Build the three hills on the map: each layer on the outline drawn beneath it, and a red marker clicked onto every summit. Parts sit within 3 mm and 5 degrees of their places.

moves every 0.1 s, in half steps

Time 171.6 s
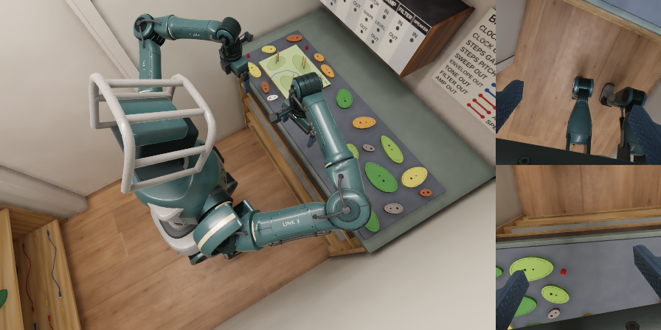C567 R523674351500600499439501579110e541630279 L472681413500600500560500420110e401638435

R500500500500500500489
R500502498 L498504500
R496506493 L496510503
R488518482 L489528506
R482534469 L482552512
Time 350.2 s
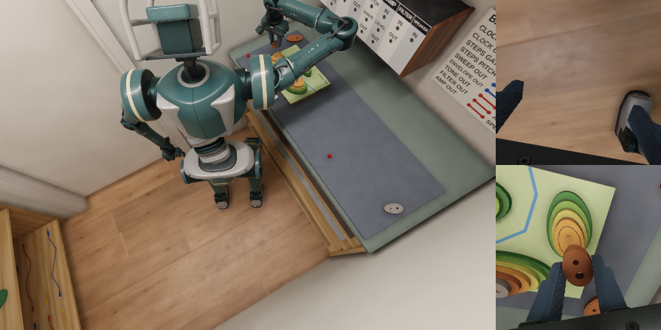C567 R512709488507599508418501557028e566655436 L351857412500600500600500507110e343727407

hold
hold
hold
hold
R500504500
R502508500
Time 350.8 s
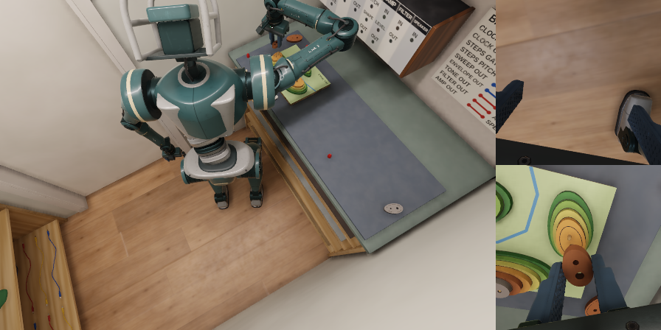C567 R512709488507599508418501557028e566655436 L351857412500600500600500507110e343727407

R502510500
R502512498
R502512498
R504510499500502500500
R504510499
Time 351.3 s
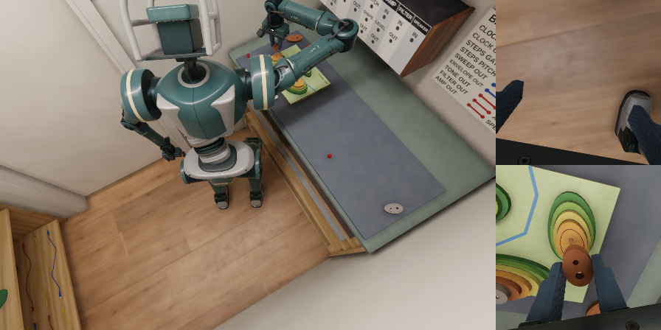C567 R512712488507599508418501558028e567656435 L351857412500600500600500507110e343727407

R502510500
R502510500
R502510500
R502512498
R502512498
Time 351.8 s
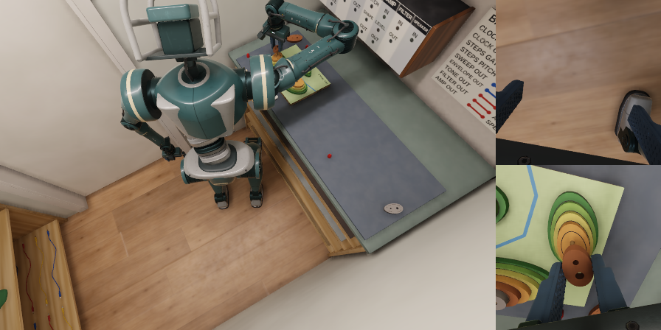C567 R513715488507599508418501558028e567657435 L351857412500600500600500507110e343727407

R502510500
R502510500
R502510500500502500500
R502510500
R502510500
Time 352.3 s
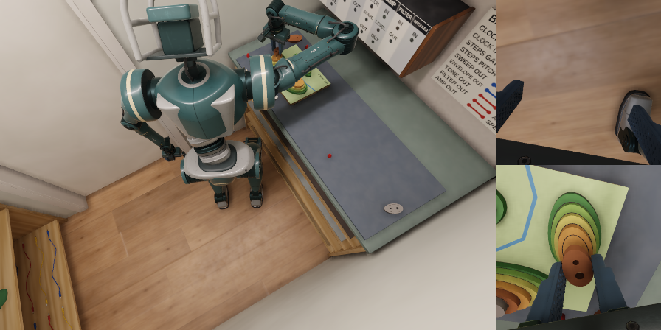C567 R514718488507599508419501559028e567658435 L351857412500600500600500507110e343727407

R502508500
R500506500
R500506500
R500508500
R500512500
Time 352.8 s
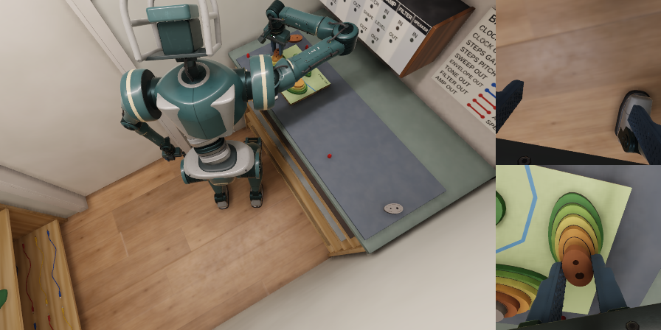C567 R514719487507599508419501559028e567658435 L351857412500600500600500507110e343727407

R500498500
hold
hold
hold
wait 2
R500494500
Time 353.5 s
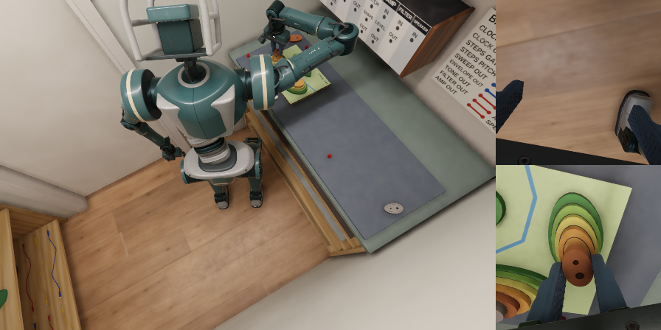C567 R514719487507599508419501559028e568658434 L351857412500600500600500507110e343727407

R500490500
R500488500
R500488500
hold
R500498500502500498500
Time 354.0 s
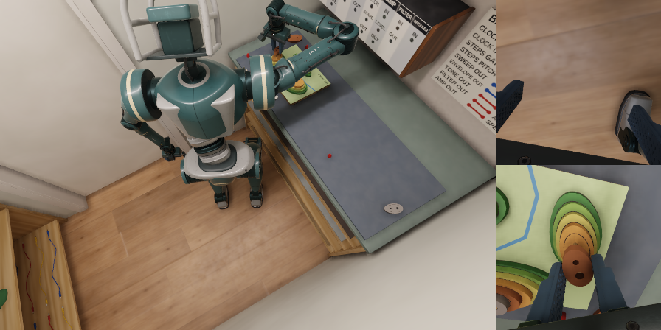C567 R514716487507599508419501559028e568658434 L351857412500600500600500507110e343727407

hold
R500500500500500500500
hold
R500504500
R500506500
